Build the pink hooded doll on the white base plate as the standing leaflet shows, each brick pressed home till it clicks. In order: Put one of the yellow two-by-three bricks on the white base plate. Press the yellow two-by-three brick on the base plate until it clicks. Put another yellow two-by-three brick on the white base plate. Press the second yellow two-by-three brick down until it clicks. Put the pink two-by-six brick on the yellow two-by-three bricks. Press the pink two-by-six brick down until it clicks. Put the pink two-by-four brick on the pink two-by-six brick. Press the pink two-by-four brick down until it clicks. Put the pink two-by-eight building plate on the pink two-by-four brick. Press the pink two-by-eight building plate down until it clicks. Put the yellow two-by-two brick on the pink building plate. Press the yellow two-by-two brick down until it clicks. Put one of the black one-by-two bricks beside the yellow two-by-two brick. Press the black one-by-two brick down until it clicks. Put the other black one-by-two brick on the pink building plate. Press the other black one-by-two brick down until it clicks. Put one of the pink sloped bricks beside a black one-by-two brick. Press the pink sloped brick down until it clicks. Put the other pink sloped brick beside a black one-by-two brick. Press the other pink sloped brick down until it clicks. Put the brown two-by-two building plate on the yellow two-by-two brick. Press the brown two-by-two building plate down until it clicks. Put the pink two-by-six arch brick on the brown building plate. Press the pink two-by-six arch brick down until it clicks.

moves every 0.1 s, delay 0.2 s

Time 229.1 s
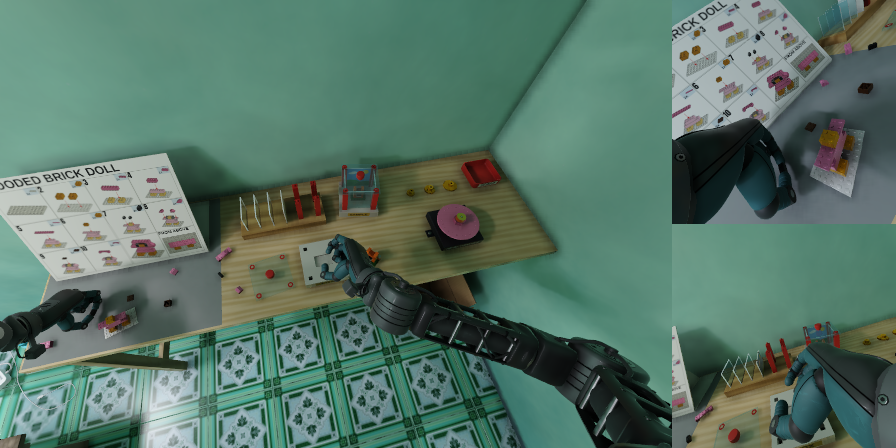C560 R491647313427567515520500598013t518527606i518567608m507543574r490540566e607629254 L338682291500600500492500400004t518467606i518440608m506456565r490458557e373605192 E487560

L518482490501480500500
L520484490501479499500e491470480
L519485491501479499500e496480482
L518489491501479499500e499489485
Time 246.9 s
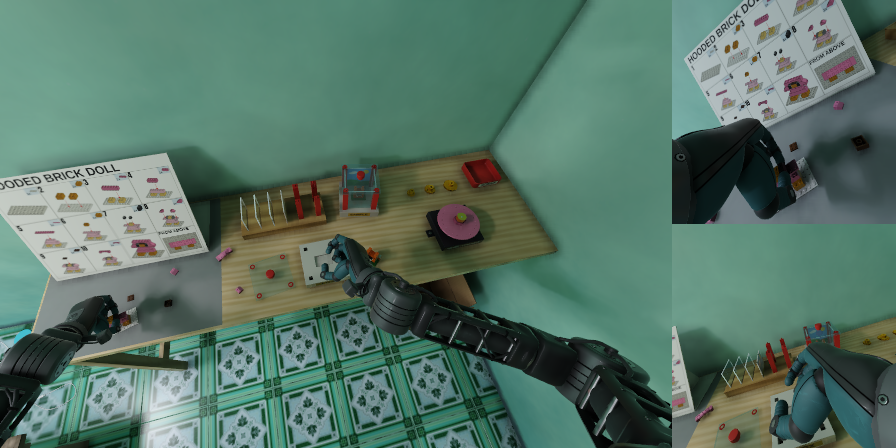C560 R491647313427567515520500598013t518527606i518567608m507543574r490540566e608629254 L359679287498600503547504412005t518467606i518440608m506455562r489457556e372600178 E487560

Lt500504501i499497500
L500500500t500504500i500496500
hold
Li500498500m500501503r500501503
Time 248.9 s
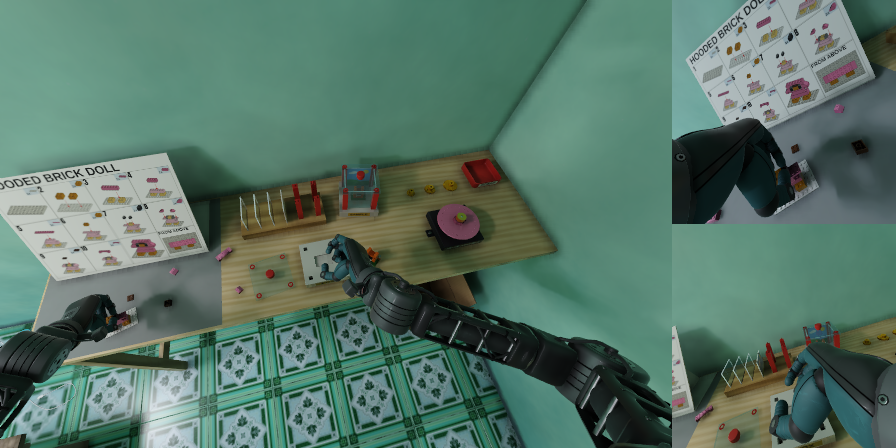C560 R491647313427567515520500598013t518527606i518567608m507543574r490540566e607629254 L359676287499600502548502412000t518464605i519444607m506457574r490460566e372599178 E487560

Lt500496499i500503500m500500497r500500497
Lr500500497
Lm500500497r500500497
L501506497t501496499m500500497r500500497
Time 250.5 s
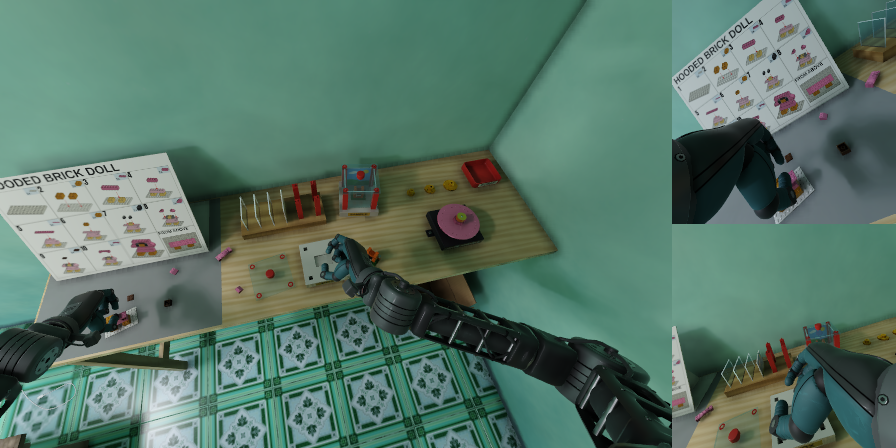C560 R491647313427567515520500598013t518527606i518567608m507543574r490540566e607629254 L365671288499600501524501403010t518471606i517435608m507457574r490460566e368591180 E487560

L524498507500528500500
L524498507499528500500
L524498507499528500500
L524499507500528500500
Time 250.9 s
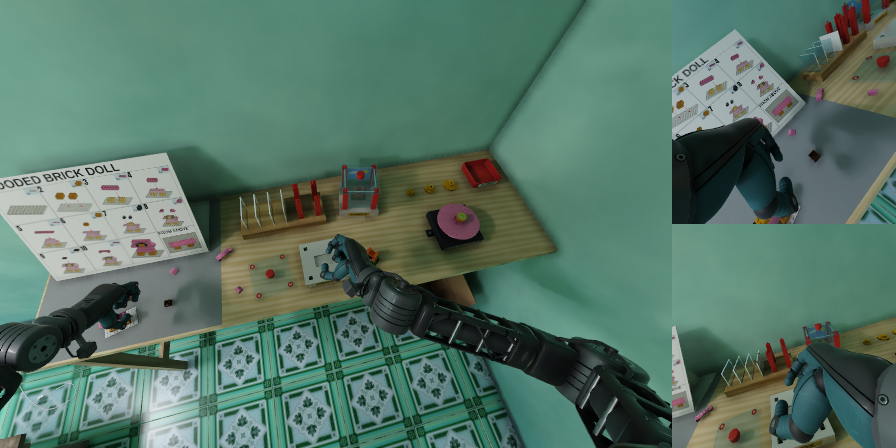C560 R491647313427567515520500598013t518527606i518567608m507543574r490540566e607629254 L376670291499600501483500401014t517474606i517432608m507457574r490460566e368592183 E487560

L525500507500529500500
L524500507500529500500
L524500507500528500500
L524500507500528500500
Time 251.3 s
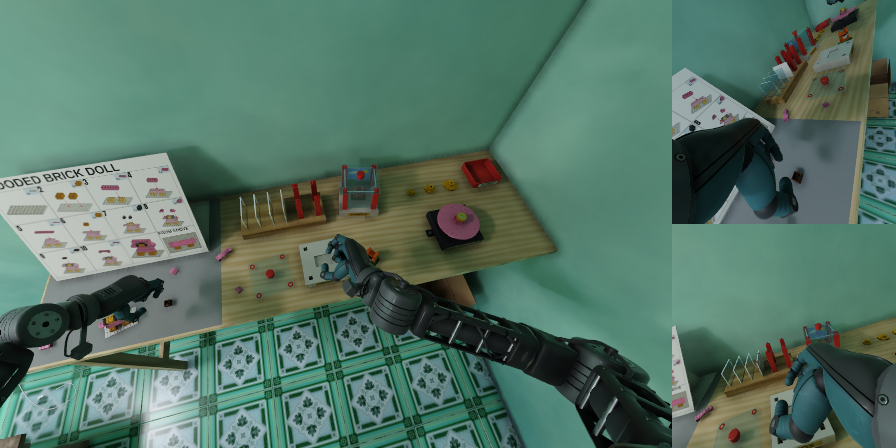C560 R491647313427567515520500598013t518527606i518567608m507543574r490540566e607629254 L386670295499600501444500417014t517474606i517432608m507457574r490460566e371600189 E487560

L524501507500528500500
L524501507500528500500
L524501507499528500500
L524501507499527500500
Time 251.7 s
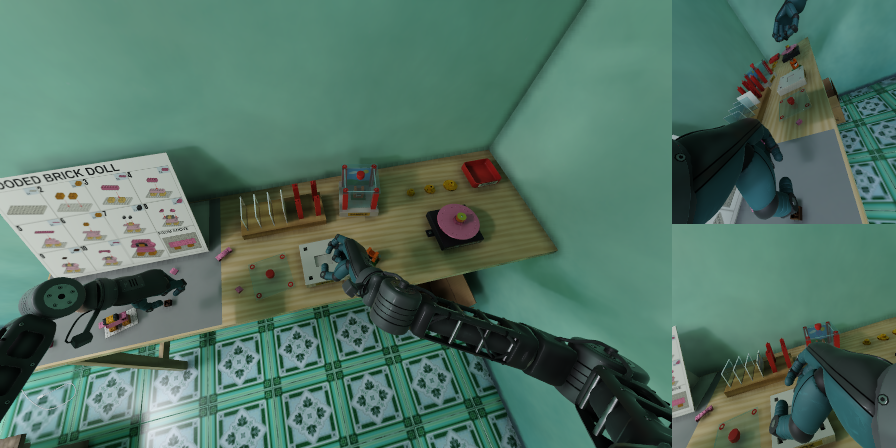C560 R491647313427567515520500598013t518527606i518567608m507543574r490540566e607629254 L397670297499600501415500448014t517474606i517432608m507457574r490460566e375608200 E487560

L523501508500527500500
L523502507500528500500
L524503507500528501500
L524503507500527501500
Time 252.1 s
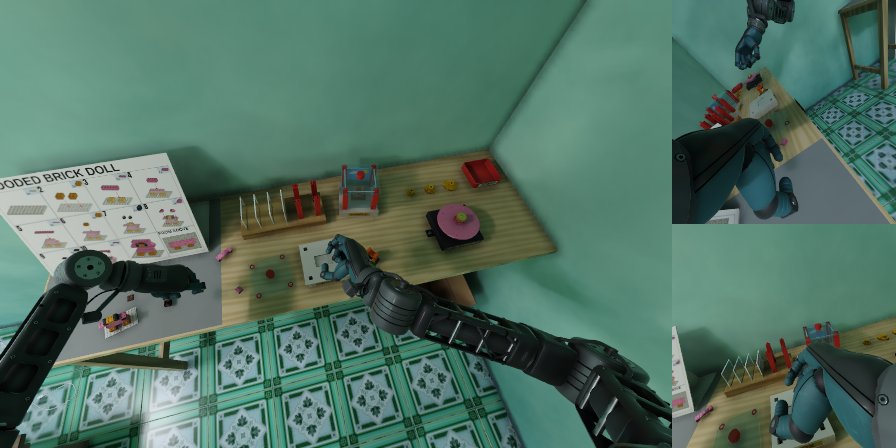C560 R491647313427567515520500598013t518527606i518567608m507543574r490540566e607629254 L407671301500600501401500487014t517474606i517432608m507457574r490460566e381612213 E487560

L524503507499527500500
L523504507499528500500
L524505507500528500500
L524505507500527500500
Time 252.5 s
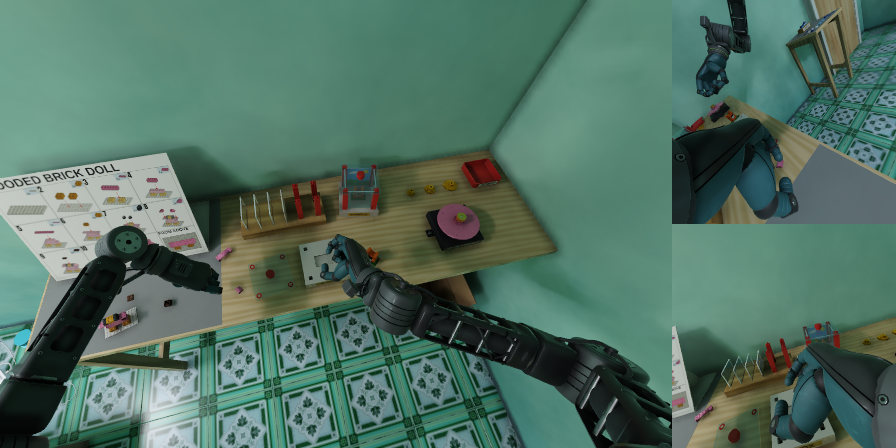C560 R491647313427567515520500598013t518527606i518567608m507543574r490540566e607629254 L417672304499600500404499528014t517474606i517432608m507457574r490460566e389614227 E487560

L523506506500526500500
L520510506500524500500
L516514505500519500500
L510516502500511501500
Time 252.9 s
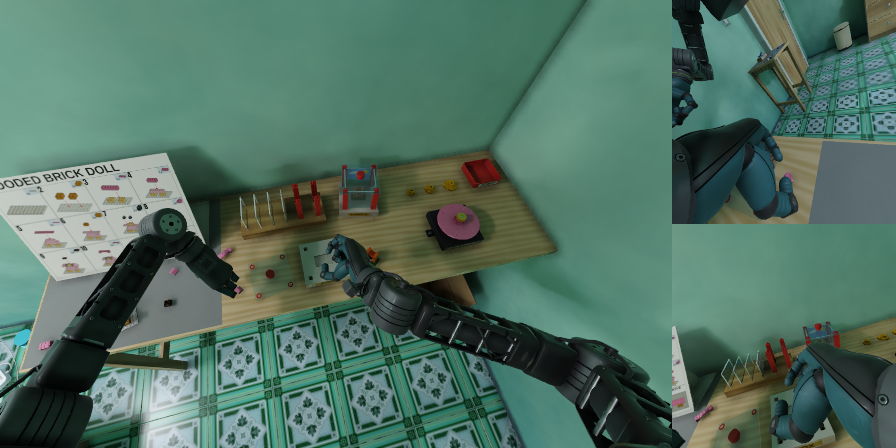C560 R491647313427567515520500598013t518527606i518567608m507543574r490540566e607629254 L427675306500600501422500563014t517474606i517432608m507457574r490460566e398614239 E487560

L504515500500504501500
L500510500500501500500
hold
hold
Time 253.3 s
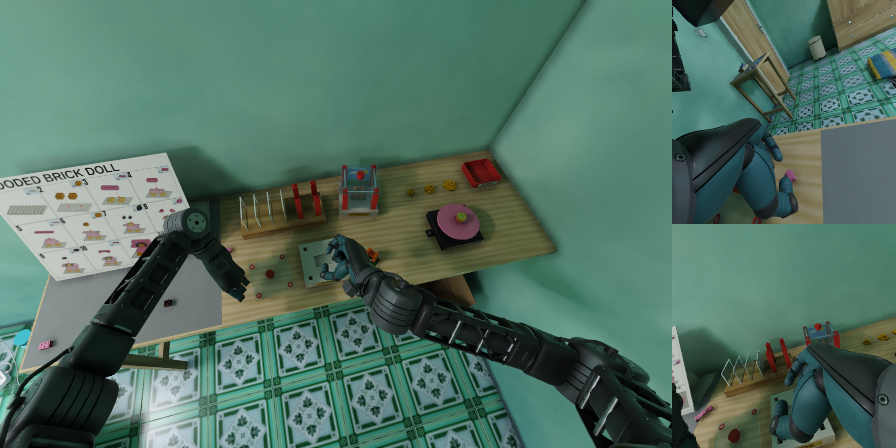C560 R491647313427567515520500598013t518527606i518567608m507543574r490540566e607629254 L430681307499600500430499571014t517474606i517432608m507457574r490460566e403615243 E487560

hold
L501503500
L503506501
L504509501
L503510501499501500500
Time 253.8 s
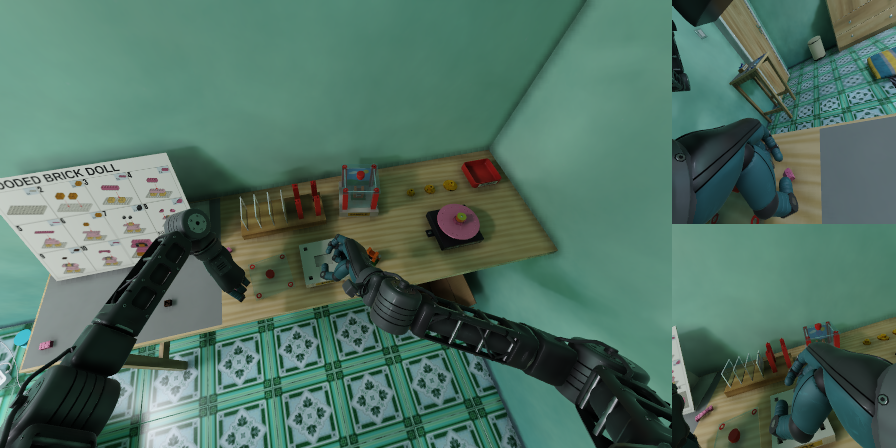C560 R491647313427567515520500598013t518527606i518567608m507543574r490540566e607629254 L430682307499600500430499571014t517474606i517432608m507457574r490460566e403615243 E487560

L502510500
L501509500
L500507500
L500505500
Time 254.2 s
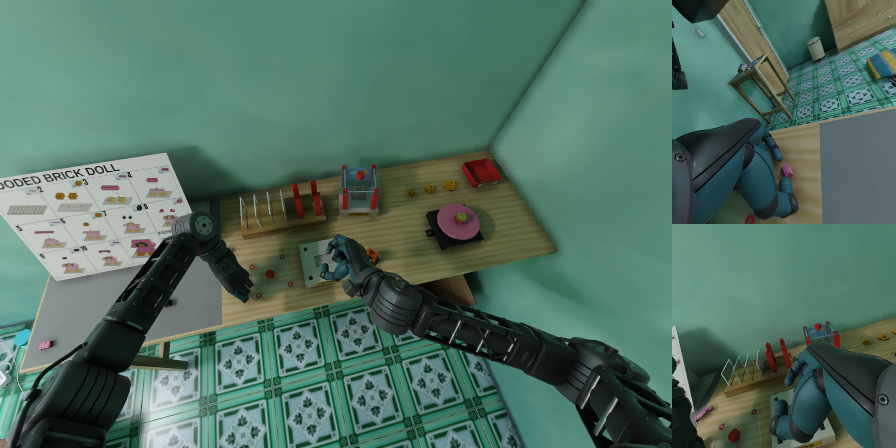C560 R491647313427567515520500598013t518527606i518567608m507543574r490540566e607629254 L431686308499600499430500572014t517474606i517432608m507457574r490460566e406616244 E487560

L500503500
hold
Lt501495500i501504500
hold
